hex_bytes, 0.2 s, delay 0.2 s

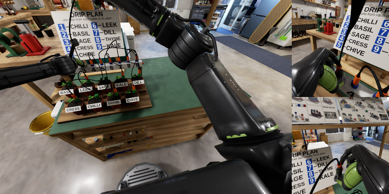R -180 43 555, -45 64 62, 48 -41 78, 2, tips 19 33 107, 20 56 108, 6 45 63, -10 43 56, -22 42 51. L -373 301 537, 17 68 72, 88 22 -42, 0, tips 19 -36 104, 19 -55 108, 7 -45 63, -10 -43 56, -22 -42 51. Base. Camera 490, 0 74 67, 100 0 0

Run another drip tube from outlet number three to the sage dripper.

800800800800800800FFF8008008008008008008008008008008008008008008007FD7FB803800800800EA480084580E7F87AE80180680781D80180D816800800800800800800
